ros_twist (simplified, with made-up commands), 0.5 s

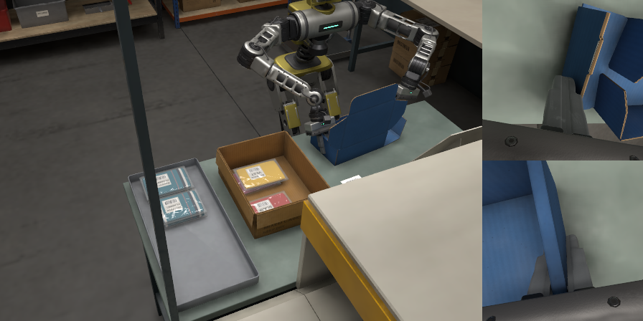R 552 -272 26, 48 3 -88, 7 -100 0, 9. L 520 71 73, 7 -34 -94, 6 -94 34, 0. Base. Camera 1684 -1148 1200, -68 31 -66, 42 91 0

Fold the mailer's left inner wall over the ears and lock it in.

right_twist: {linear: {x: 0.000, y: 0.000, z: 0.000}, angular: {x: 0.00, y: 0.00, z: 0.00}}
right_gripper: {position: 0.008}
left_twist: {linear: {x: 0.033, y: -0.070, z: 0.059}, angular: {x: -0.20, y: -0.25, z: -0.01}}
left_gripper: {position: 0.044}
cmd_vel: {linear: {x: 0.000, y: 0.000}, angular: {z: 0.000}}
